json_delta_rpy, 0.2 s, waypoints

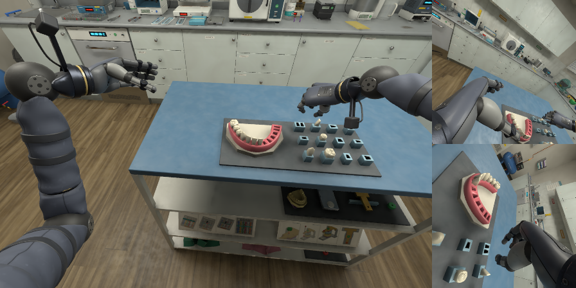R 694 -256 123, 46 -18 -87, 38 93 1, 14, tips 15 26 125, 15 68 125, 7 43 74, -10 40 66, -21 39 60. L 567 211 290, 26 -90 -35, -96 -29 5, 96, tips 15 12 123, 21 -106 124, 4 -106 125, -13 -107 122, -28 -104 102. Camera 130 8 524, 69 7 -72, 10 -100 0

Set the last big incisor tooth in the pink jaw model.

{"right": {"position": {"x": 16.5, "y": -26.4, "z": -0.1}, "rotation": {"roll": -0.5, "pitch": -0.5, "yaw": 10.0}, "thumb": {"thumb_x": 0.0, "thumb_y": 0.1, "thumb_z": 0.0}, "index": {"index_x": -0.2, "index_y": -0.3, "index_z": -0.1}, "middle": {"middle_x": -0.1, "middle_y": 0.4, "middle_z": -0.1}, "ring": {"ring_x": 0.0, "ring_y": 0.0, "ring_z": -0.1}, "little": {"little_x": 0.2, "little_y": -0.1, "little_z": 0.1}}, "left": {"position": {"x": 0.0, "y": -0.1, "z": 0.0}}}
